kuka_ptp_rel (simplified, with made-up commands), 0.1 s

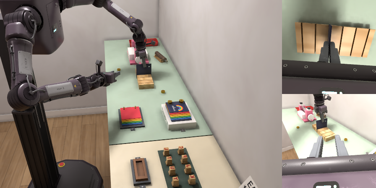R joints 12 47 -61 114 -3 4 23, 399 48 249, 42 89 -18, 90 -40 15, 28. L joints 83 54 -124 66 -43 6 -62, 539 459 110, 16 3 -99, 16 -99 0, 2. Torso joints 945. Base. Camera 620 -1291 913, -5 86 -51, 100 5 -2

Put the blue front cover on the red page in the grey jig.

L: PTP_REL {A1 0.27, A2 0.29, A3 0.02, A4 0.49, A5 -0.20, A6 -0.20, A7 0.02}
L: GRIP(0.0)
